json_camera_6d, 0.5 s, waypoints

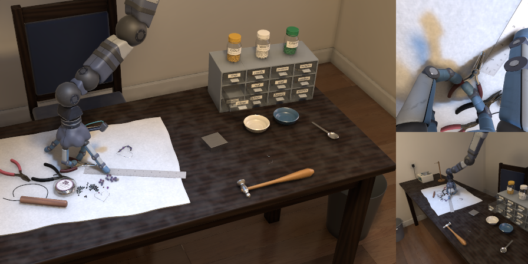R -377 95 1874, -2 80 59, -44 53 -73, 5, tips 0 -11 133, 111 0 132, 0 10 134, -111 0 132. Base. Camera 1202, 2 -80 -60
{"arm": {"position": [-0.377, 0.095, 1.874], "rotation": [0.899, 0.274, -0.341, -0.437, 0.527, -0.729], "gripper": 0.005, "thumb": [0.000, -0.011, 0.133], "index": [0.111, 0.000, 0.132], "middle": [0.000, 0.010, 0.134], "ring": [-0.111, 0.000, 0.132]}, "base": [0.000, 0.000, 0.000]}

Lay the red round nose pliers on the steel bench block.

{"arm": {"position": [-0.377, 0.092, 1.872], "rotation": [0.899, 0.275, -0.341, -0.437, 0.528, -0.728], "gripper": 0.000, "thumb": [0.000, -0.002, 0.127], "index": [0.103, 0.000, 0.139], "middle": [0.000, -0.002, 0.124], "ring": [-0.102, 0.000, 0.138]}, "base": [0.000, 0.000, 0.000]}
